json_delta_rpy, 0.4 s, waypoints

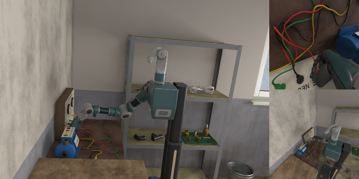R 658 -229 79, 74 -51 -44, -1 64 -77, 0, tips 18 38 104, 19 53 107, 7 44 64, -10 41 57, -22 41 52. Base. Camera 412 1512 851, -13 -96 -24, -99 11 8

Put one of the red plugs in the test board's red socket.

{"arm": {"position": {"x": 15.7, "y": 0.2, "z": 3.4}, "rotation": {"roll": 0.1, "pitch": -0.4, "yaw": 0.1}, "thumb": {"thumb_x": 0.8, "thumb_y": 10.8, "thumb_z": -4.7}, "index": {"index_x": 2.5, "index_y": -12.0, "index_z": -7.3}, "middle": {"middle_x": 0.0, "middle_y": 1.0, "middle_z": -1.0}, "ring": {"ring_x": -1.0, "ring_y": 1.0, "ring_z": -1.0}, "little": {"little_x": 0.0, "little_y": 1.0, "little_z": -1.0}}, "base": {"forward": 0.1, "left": 0.0, "turn_left": 0.0}}
